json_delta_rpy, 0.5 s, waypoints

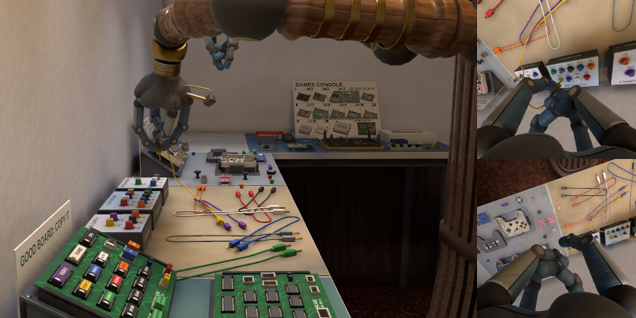R 522 -500 366, -7 14 -99, 90 43 0, 0, tips 0 19 150, 20 0 179, 0 -23 110, -19 0 179. L 689 -117 181, 14 -30 -94, -40 85 -33, 0, tips 0 -19 151, 13 0 176, 0 23 111, -13 0 176. Base. Camera 581 1174 383, -6 -98 -18, -100 6 0

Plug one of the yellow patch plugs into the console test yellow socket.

{"right": {"position": {"x": 0.0, "y": 0.5, "z": -0.1}, "thumb": {"thumb_x": 0.0, "thumb_y": 6.9, "thumb_z": -8.9}, "index": {"index_x": 0.7, "index_y": 0.1, "index_z": 0.2}, "middle": {"middle_x": 0.0, "middle_y": -2.2, "middle_z": 4.0}, "ring": {"ring_x": -1.0, "ring_y": 0.0, "ring_z": 0.0}}, "left": {"position": {"x": 23.3, "y": -11.5, "z": 11.2}, "rotation": {"roll": -13.3, "pitch": -5.9, "yaw": 16.9}, "thumb": {"thumb_x": 0.0, "thumb_y": -7.3, "thumb_z": -8.1}, "index": {"index_x": -19.0, "index_y": 0.0, "index_z": -11.8}, "middle": {"middle_x": 0.0, "middle_y": 3.1, "middle_z": 2.9}, "ring": {"ring_x": 18.7, "ring_y": 0.0, "ring_z": -11.7}}, "base": {"forward": 0.0, "left": -0.2, "turn_left": 0.0}}
